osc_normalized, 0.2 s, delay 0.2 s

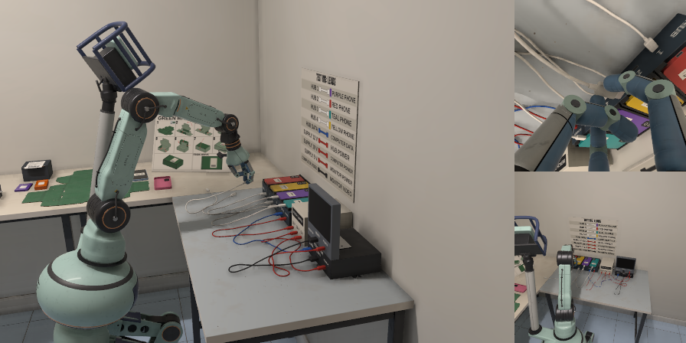R 488 164 117, 28 5 -96, 95 15 29, 22, tips 0 28 100, 14 5 142, -14 4 141. Base. Camera 125 -1567 710, 22 93 -30, 97 -24 -2

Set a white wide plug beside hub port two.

[0.088, -0.027, -0.097, 0.007, 0.031, -0.074, 0.90, 0.000, 0.000, 0.000, 0.000, 0.000, 0.000, 0.000, 0.000, 0.000, 0.000, 0.000, 0.000]
